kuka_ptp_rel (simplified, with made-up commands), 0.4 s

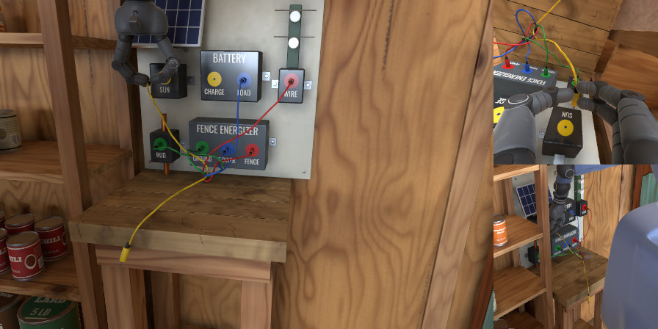R joints 111 12 -103 102 -70 6 59, 748 142 1040, 20 12 -97, -54 84 -1, 3, tips 0 -14 159, 15 10 159, -15 13 161. Torso joints 674. Camera 159 -465 1093, 83 48 -29, 50 -86 2

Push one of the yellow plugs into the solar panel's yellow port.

PTP_REL {A1 1.23, A2 -2.91, A3 -1.98, A4 -5.55, A5 0.34, A6 1.58, A7 3.43}
GRIP(0.0)
SET_index({index_x 0.0, index_y 0.1, index_z 1.1})
